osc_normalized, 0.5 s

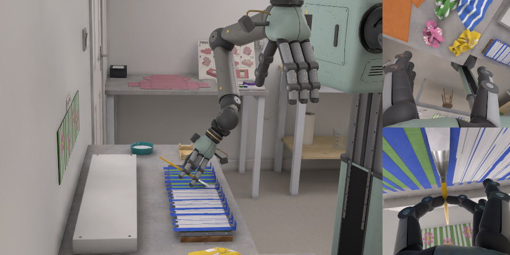R 415 -322 74, 62 -10 -78, 25 97 7, 2, tips 0 -12 129, 23 78 145, 0 7 130, -23 77 145. L 548 423 528, 0 0 -100, 0 -100 0, 126, tips 0 76 145, 23 -74 147, 0 -74 147, -23 -74 147. Base. Camera 1093 1246 720, -39 -88 -27, -92 40 3

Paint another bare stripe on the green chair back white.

[0.420, -0.135, -0.001, 0.000, 0.000, 0.000, 1.00, 0.000, 0.000, 0.000, 0.000, 0.000, 0.000, 0.000, 0.000, 0.000, 0.000, 0.000, 0.000, 0.000, 0.000, 0.000, 0.000, 0.000, 0.000, -1.00, 0.000, 0.000, 0.000, 0.000, 0.000, 0.000, 0.000, 0.000, 0.000, 0.000, 0.000, 0.000, 0.000, 0.000, 0.000]
